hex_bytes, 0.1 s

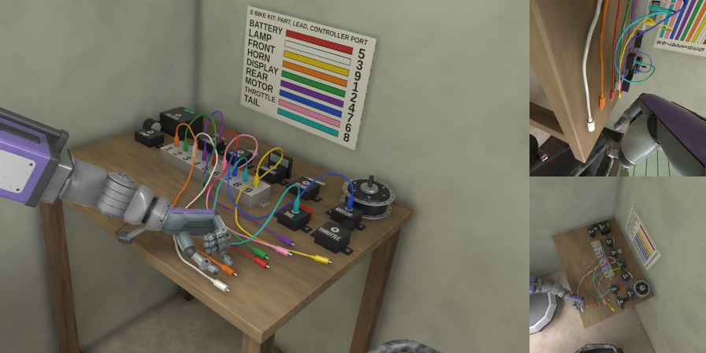R -28 606 760, 63 49 -59, 68 2 74, 6, tips 15 30 122, 15 65 123, 6 37 87, -9 31 79, -18 32 70. Base. Camera 663, 4 48 88, 100 -9 0

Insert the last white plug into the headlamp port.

800800800800800800EE2800800800800800800800800800800800800800800800800800800
